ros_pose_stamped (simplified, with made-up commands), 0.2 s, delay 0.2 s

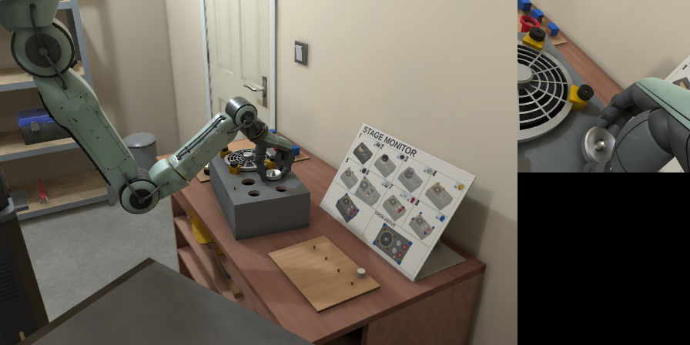R 638 -53 139, 1 0 -100, 100 6 1, 46, tips 20 23 149, 31 89 150, 8 88 150, -13 52 68. Base. Camera -69 -1046 747, 49 75 -45, 83 -56 -2
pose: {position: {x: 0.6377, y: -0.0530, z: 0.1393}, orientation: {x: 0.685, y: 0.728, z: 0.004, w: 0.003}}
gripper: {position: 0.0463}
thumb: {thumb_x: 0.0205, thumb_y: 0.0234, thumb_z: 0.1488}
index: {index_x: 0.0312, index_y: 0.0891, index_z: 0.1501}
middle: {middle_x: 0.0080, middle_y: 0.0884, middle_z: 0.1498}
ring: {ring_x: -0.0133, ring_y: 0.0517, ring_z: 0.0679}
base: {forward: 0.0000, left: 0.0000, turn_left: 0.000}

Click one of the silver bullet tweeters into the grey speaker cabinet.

pose: {position: {x: 0.6376, y: -0.0530, z: 0.1403}, orientation: {x: 0.685, y: 0.728, z: 0.004, w: 0.003}}
gripper: {position: 0.0492}
thumb: {thumb_x: 0.0202, thumb_y: 0.0225, thumb_z: 0.1488}
index: {index_x: 0.0311, index_y: 0.0910, index_z: 0.1499}
middle: {middle_x: 0.0079, middle_y: 0.0904, middle_z: 0.1499}
ring: {ring_x: -0.0133, ring_y: 0.0518, ring_z: 0.0679}
